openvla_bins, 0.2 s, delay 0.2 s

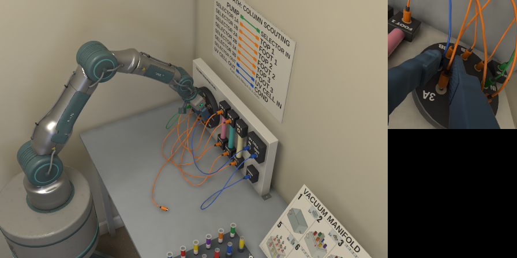R 32 -67 1946, 33 48 81, -63 -53 57, 19. Base. Camera 1451, 0 -73 -69

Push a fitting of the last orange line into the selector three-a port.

128 128 128 128 128 128 0 128 128 128
